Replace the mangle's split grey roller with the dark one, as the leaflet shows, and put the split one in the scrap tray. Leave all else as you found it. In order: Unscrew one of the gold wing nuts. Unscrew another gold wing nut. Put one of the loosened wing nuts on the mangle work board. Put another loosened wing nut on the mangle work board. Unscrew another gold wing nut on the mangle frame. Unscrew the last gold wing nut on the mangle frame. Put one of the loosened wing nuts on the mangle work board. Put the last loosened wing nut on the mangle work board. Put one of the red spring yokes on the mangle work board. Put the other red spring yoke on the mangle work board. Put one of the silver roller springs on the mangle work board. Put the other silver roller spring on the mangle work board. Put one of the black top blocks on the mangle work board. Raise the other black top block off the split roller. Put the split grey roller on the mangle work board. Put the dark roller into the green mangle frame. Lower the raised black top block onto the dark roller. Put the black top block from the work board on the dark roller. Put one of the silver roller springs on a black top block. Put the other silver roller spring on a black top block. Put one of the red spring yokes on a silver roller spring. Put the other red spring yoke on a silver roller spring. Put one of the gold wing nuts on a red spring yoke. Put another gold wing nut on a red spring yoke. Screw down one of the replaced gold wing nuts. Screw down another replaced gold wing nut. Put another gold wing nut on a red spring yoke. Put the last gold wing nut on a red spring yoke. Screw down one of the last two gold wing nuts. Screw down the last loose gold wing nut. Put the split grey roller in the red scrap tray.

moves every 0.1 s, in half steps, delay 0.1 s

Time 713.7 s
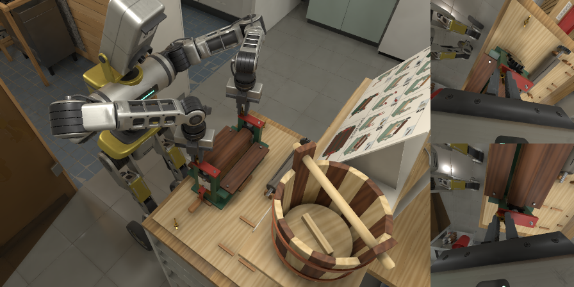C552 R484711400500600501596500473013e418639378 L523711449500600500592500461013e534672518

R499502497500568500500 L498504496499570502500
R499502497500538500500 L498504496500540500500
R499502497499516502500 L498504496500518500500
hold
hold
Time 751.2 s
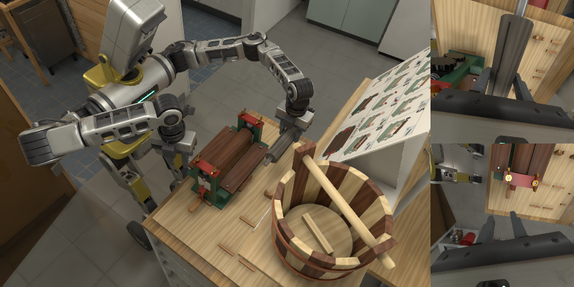C552 R472695385500600500597500474034e403646365 L561719432500600500579500439047e535675498

L474412555
L475420557e487462549
L476432556e484460547
L481458545e486474541
L487484527e492488528
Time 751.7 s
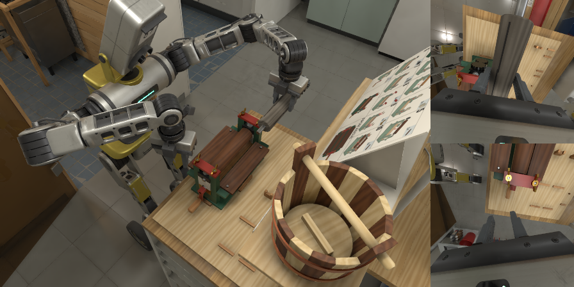C552 R472695385500600500597500474034e403646365 L554697448500600500579500439047e532664514

L494496513e496498517
Le498496503
hold
hold
hold
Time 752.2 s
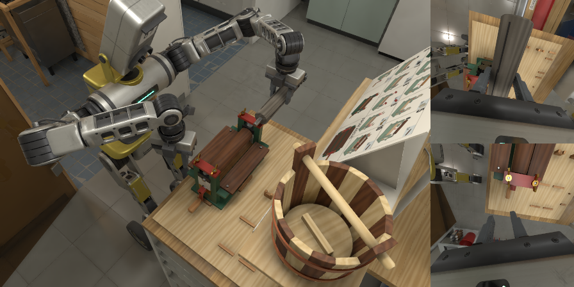C552 R472695385500600500597500474034e403646365 L553696451500600501579500439047e531664516

B500500496
B499500489
B499500481
B499500473
R498500499 L497496498 B498500465
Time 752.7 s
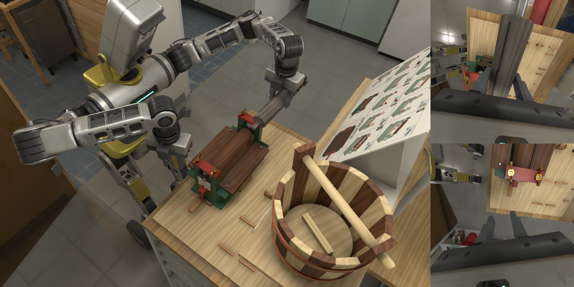C552 R468695383500600500595500470034e399646366 L552696446500600500577500436047e532664512

R497500498 B497500458
L497494498500502500500 B497500451
L498494499 B497500445
B497500440
B497500435
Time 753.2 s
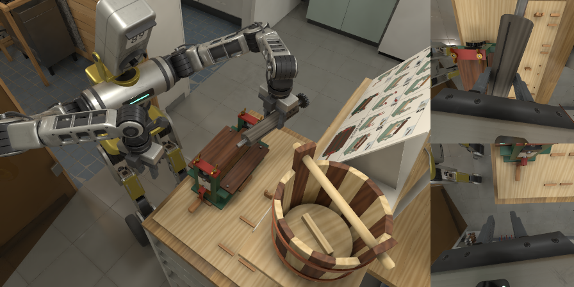C552 R447695375500600500587500451034e375646374 L542696419500600501561501421047e537664487

B496501430
B496501426
B496500424
B496500422
R497500501 B495500420
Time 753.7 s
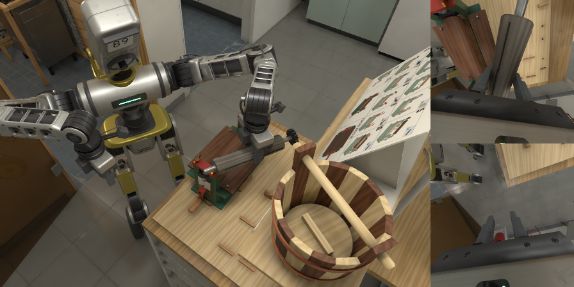C552 R421695373500600500572500431034e353646387 L523696391500600501539501408047e536664461

L497494501 B495500419
B496500419
B496501420
B496501422
B496500424
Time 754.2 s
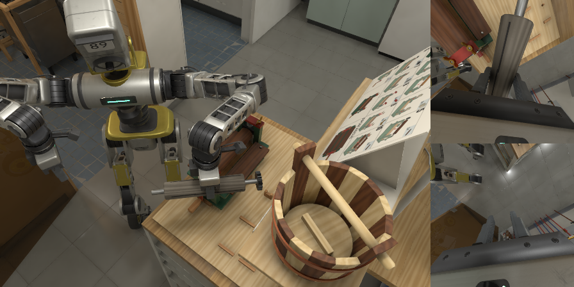C552 R385695380500600500544500410034e325646419 L488696362500600501506501400047e522664421

B496500427
B496500431
L502496501499500502500 B496500436
B497500442
B497501447
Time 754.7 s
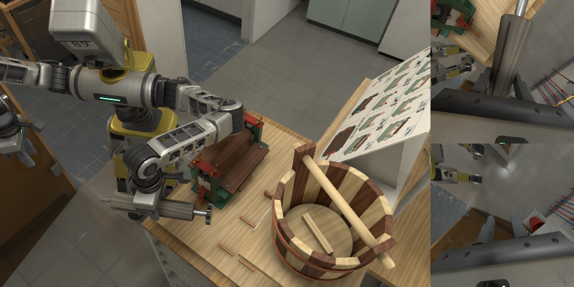C552 R363695392500600500522500402034e314646442 L459696350500600500482500402047e508664401

B497500453
B498500460
R500500500 L501494503 B499500468
R501500498 B499500475
L504496500 B499500483
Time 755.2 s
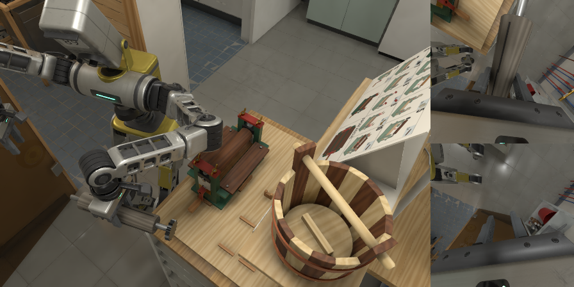C552 R350695402500600500506500400034e310646461 L438696346500600500466500406047e494664388

R502498501 B499500491
B498500497
B495500497
B489500494
R501500503 B483500489
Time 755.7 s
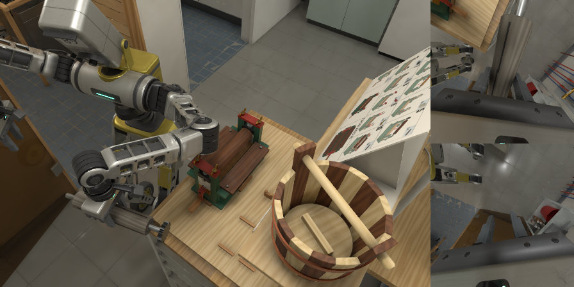C552 R349695405500600500503500400034e310646466 L435697347500600500464500407047e491664386

B477500486
B471501483
B465501479
B460501476
R500498504 B455501473
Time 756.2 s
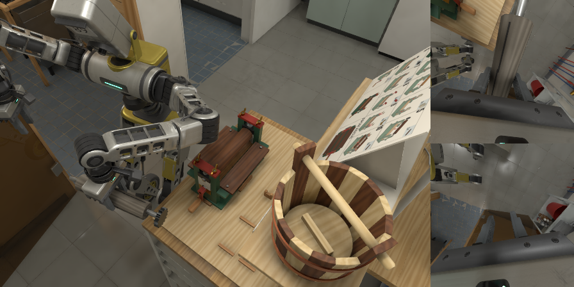C552 R351695427500600500496500400034e317646491 L433696362500600500457500410047e491664397

B450501470
L501494503 B446501468
B443502466
B439503464
B436503462
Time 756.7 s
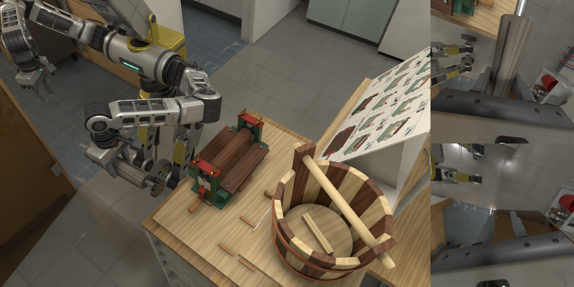C552 R357695459500600500484500401034e328646522 L431696385500600500447500415047e493664412

B433502460
L499494502 B432502459
R499500502 B430503458
B429503457
B428503457
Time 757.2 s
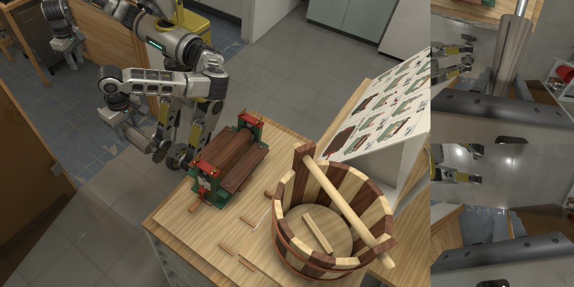C552 R372695503500600500469500405034e353646568 L433696418500600500434500425047e498664434

B429503457
B429503458
B430502458
B432502459
B434503461
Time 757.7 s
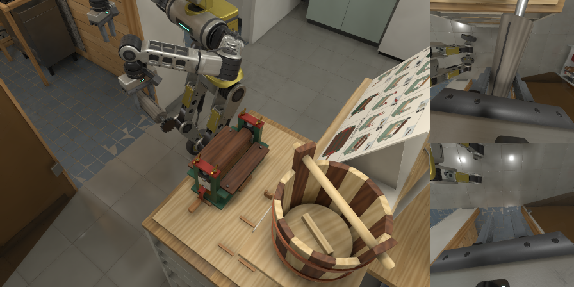C552 R394695545500600500454500411034e387646613 L441696451500600500423500437047e508664456

B437503462
B440502464
B443501466
B447501468
B452502471
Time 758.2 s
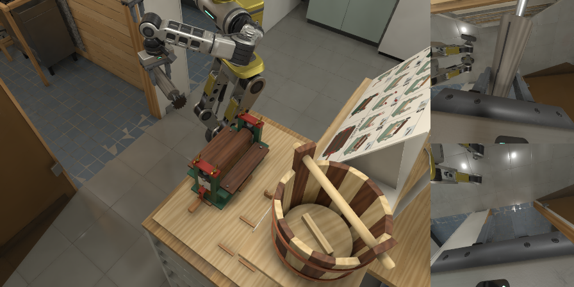C552 R419695578500600500442500419034e422646647 L452696478500600500414500448047e519664474

B456501474
B461501477
L502496501 B466501480
B472500483
R499500497 B478500486
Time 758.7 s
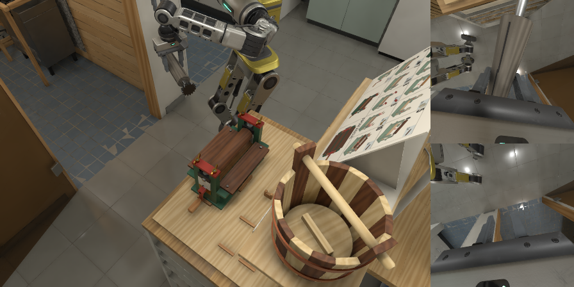C552 R438695597500600500434500425034e449646666 L461696495500600500410500456047e528664485

B484500490
L498496499 B490500494
hold
B499500505
B500500514
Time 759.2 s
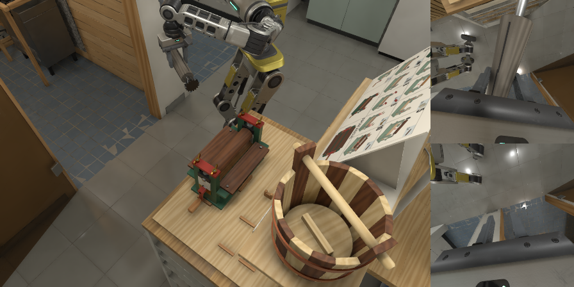C552 R443695601500600500433500426034e458646672 L464696499500600500409500458047e532664489

B500500525
R503498499 L504494500 B500500535
L503496499500498500500 B500500545
R501500498 L503496499 B500500554
B500500561
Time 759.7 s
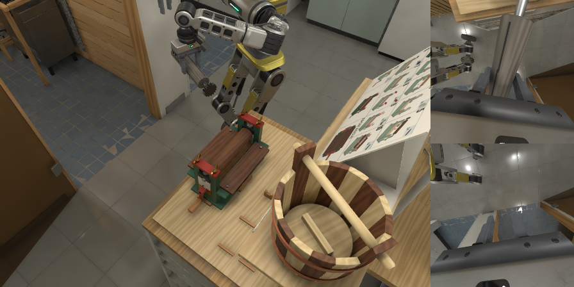C552 R445695586500600500444500417034e449646658 L482696488500600500417500444047e550664488

B500500566
L502494501 B500500571
R502500501 B500500575
B500500577
B500500577
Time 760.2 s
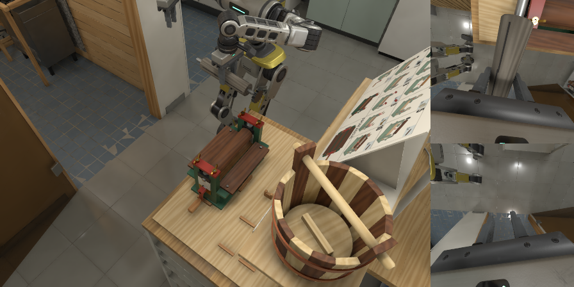C552 R456695559500600500470500405034e440646629 L518696475500600500435500424047e584664494

B500500576
B500500573
B500500568
B500500562
B500500556
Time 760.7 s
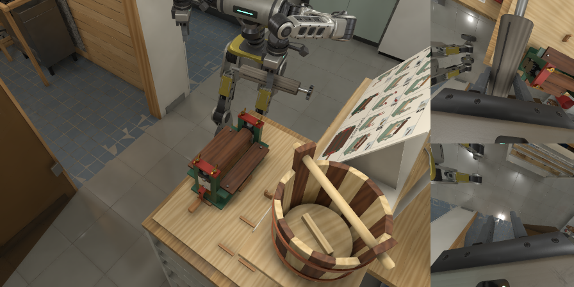C552 R471695538500600500494500400034e438645605 L552696473500600500456500410047e609664506

B500500548
B500500538
L497494501 B500500528
B500500518
R496500502 L497496501 B500500508
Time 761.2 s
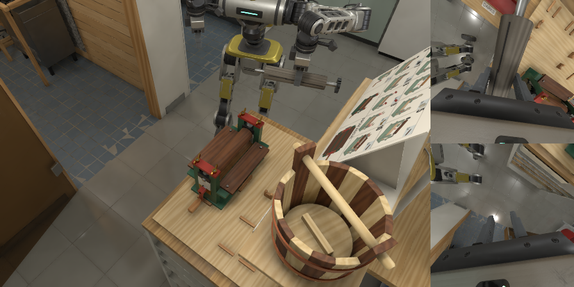C552 R483695528500600500510500400034e440645587 L573696475500600500471500404047e625664518

L497496501
hold
hold
hold
L511498512500496500500
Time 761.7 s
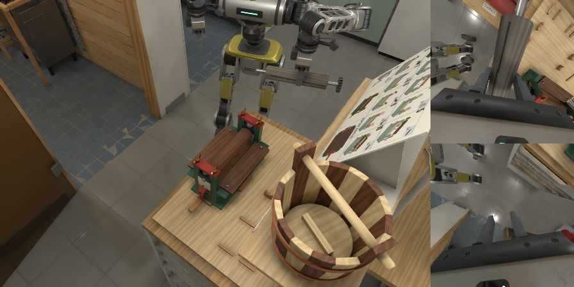C552 R483695528500600500510500401034e440646586 L573696475500600500471500404047e626664519

L523504527500490500500
L543512544499484502500
L556522557499476502500
L564532563497472501500
L566542564498472499500
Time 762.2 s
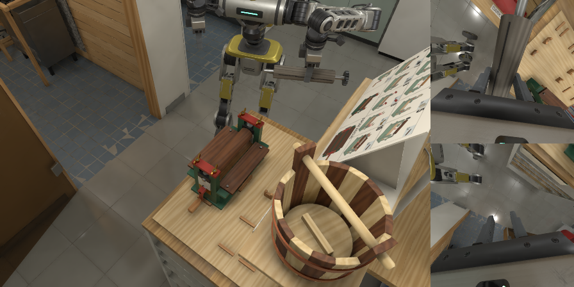C552 R483695528500600500510500401034e440646586 L586702488500600498489498401047e642671527

L565552561500470500500
L562562555499470502500
L559570548499470502500
L556574543498470499500
L550578537498470499500
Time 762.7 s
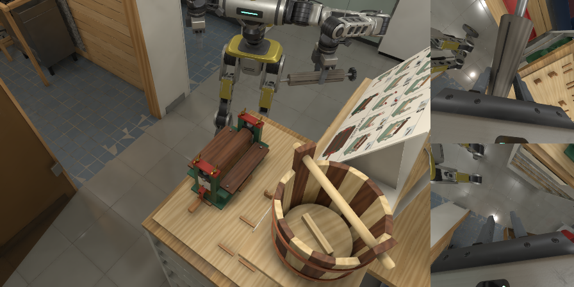C552 R483695528500600500510500401034e440646586 L601719501500600497515497401047e656684540

L546582532500472500500
L543586525498472499500
L541588522498470499500
L537590517498470499500e515536555
L535592513498470499500e509530544
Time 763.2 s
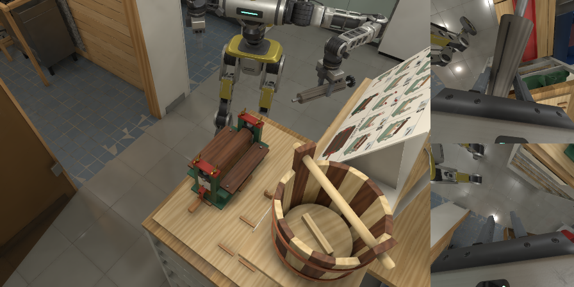C552 R483695528500600500510500401034e440646586 L614744508502600496543495410047e665697558

L531592508498472499500e505516532
L530594505498472499500e503506521
L528594501498470499500e502488504
L525594497498470499500e498478482
L523588494498472499500e494478465
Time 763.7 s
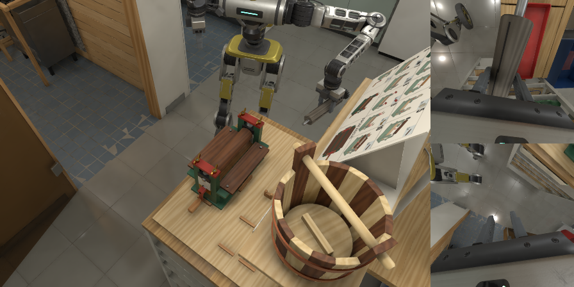C552 R483695528500600500510500401034e440646586 L622772510505600495567493426047e667700565

L520578491498474499500e491484459
L513556492498482499500
L506532494498490499500
L502512497498494499500
L500498500
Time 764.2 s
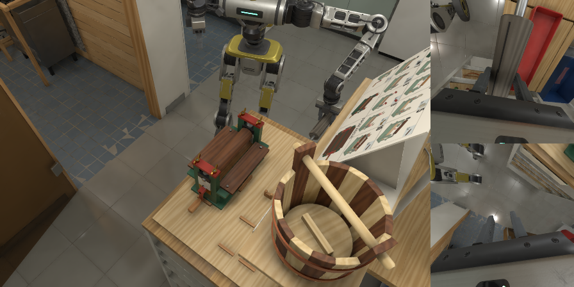C552 R483695528500600500510500401034e440646586 L627790508507600495579492439047e664696556

hold
hold
hold
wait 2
L511502490
L527508480498500499500
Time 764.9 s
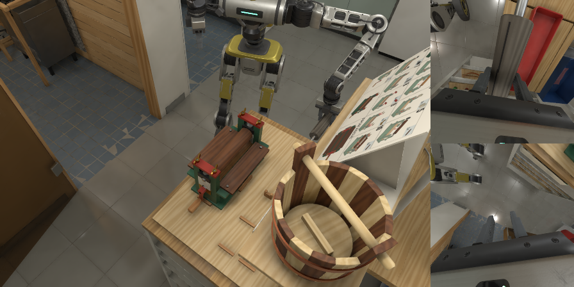C552 R483695528500600500510500401034e440646586 L627790508507600495579492440047e664696556

L549518465496500495500
L565526451494500494500
L574534445494500494500
L575540443494500494500
L571550446495500492500
